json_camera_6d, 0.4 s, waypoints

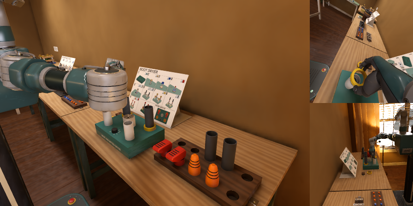R -241 5 901, -7 94 32, -44 -32 84, 52, tips 16 12 124, 23 79 125, 6 79 125, -10 42 56, -22 42 51. Base. Camera 498, -5 -93 -37
{"arm": {"position": [-0.241, 0.005, 0.901], "rotation": [-0.897, 0.078, -0.435, -0.436, -0.320, 0.841], "gripper": 0.052, "thumb": [0.016, 0.012, 0.124], "index": [0.023, 0.079, 0.125], "middle": [0.006, 0.079, 0.125], "ring": [-0.010, 0.042, 0.056], "little": [-0.022, 0.042, 0.051]}, "base": [0.000, 0.000, 0.000]}

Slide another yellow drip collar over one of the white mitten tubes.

{"arm": {"position": [-0.241, 0.014, 0.898], "rotation": [-0.888, 0.082, -0.452, -0.454, -0.309, 0.836], "gripper": 0.037, "thumb": [0.016, 0.030, 0.122], "index": [0.023, 0.070, 0.124], "middle": [0.006, 0.070, 0.123], "ring": [-0.010, 0.042, 0.057], "little": [-0.021, 0.042, 0.051]}, "base": [0.000, 0.000, 0.000]}
